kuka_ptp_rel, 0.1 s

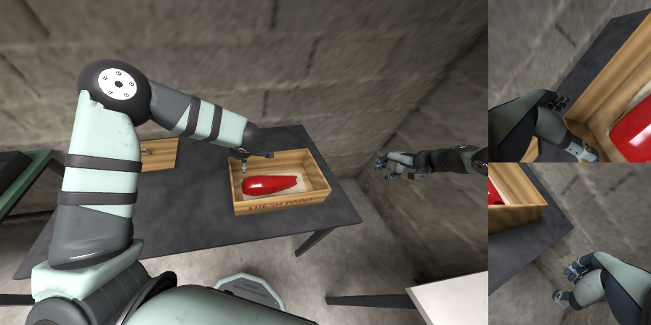R joints 128 53 37 78 33 -22 -78, 595 -378 154, 1 -1 -100, 91 40 0, 30, tips 13 18 104, 18 61 105, 3 60 105, -11 61 102. L joints 132 11 47 109 62 5 22, 527 129 149, 0 1 -100, -92 -39 0, 81, tips 12 11 103, 18 -89 104, 3 -90 105, -11 -90 102. Torso joints 694. Base. Camera 131 18 623, 63 16 -76, 25 -97 0

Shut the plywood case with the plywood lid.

R: GRIP(30.5)
L: PTP_REL {A1 0.94, A2 3.79, A3 -2.25, A4 1.25, A5 -1.47, A6 1.33, A7 -3.12}
